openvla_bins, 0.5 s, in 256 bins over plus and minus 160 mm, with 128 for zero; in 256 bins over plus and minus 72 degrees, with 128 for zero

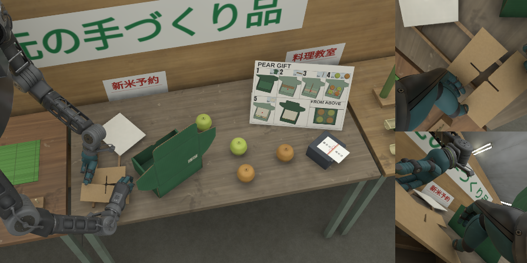R -291 231 1700, 26 -9 96, 21 -96 -15, 39, tips 15 20 124, 24 74 126, 6 74 125, -10 40 66. L -458 207 1690, -24 97 -5, 19 0 -98, 26, tips 15 -28 124, 24 -68 125, 6 -69 125, -10 -40 66. Base. Camera 2349, -4 -57 -82

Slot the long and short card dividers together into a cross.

128 128 128 128 128 128 107 128 128 128 128 128 128 128 128 128 128 128 128 127 142 119 128 128 128 67 128 128 128 128 128 128 128 128 128 128 128 128 128 128 128
